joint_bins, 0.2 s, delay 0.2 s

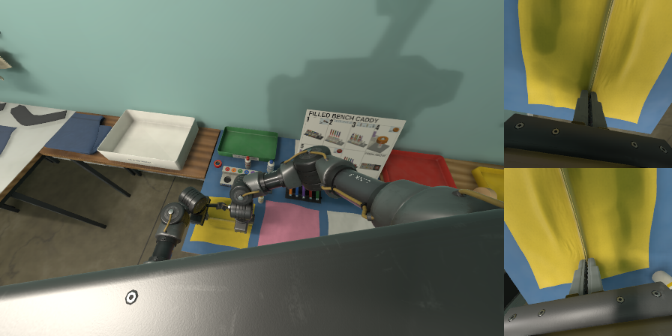R joints 50 -1 -110 75 -61 -34 93, 330 -5 16, 0 0 -100, 95 -31 0, 3. L joints 1 2 -13 87 -31 -87 -64, 385 162 16, 0 0 -100, -95 32 0, 3. Torso joints 944. Camera 117 -9 844, 51 -7 -86, -14 -99 0

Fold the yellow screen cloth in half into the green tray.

137 126 124 144 117 125 150 10 124 121 139 143 123 120 121 12 128
